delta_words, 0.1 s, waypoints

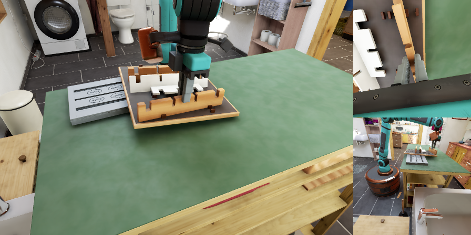R 20 304 481, -9 100 -3, 43 1 -90, 12. Base. Camera 1253, 0 62 79, 100 0 0

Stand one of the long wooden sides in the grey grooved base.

R right 39 down 4 away 10 tipaway 0 close 12
